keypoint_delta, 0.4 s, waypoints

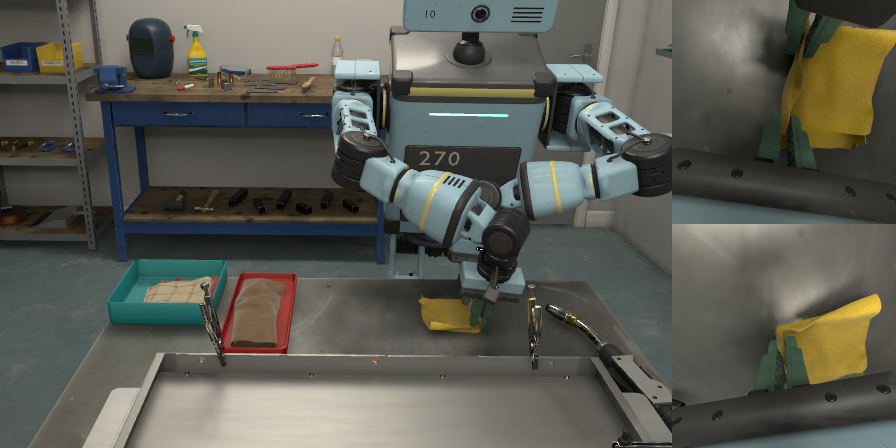R 278 641 1149, -11 96 25, -99 -12 2, 7. L 281 642 1236, -11 95 -27, -99 -11 4, 9. Base. Camera 659, 0 36 93, 100 -1 0

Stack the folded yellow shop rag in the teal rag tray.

R496501499504501501496499501 L497501500506502500496501500 B500500500
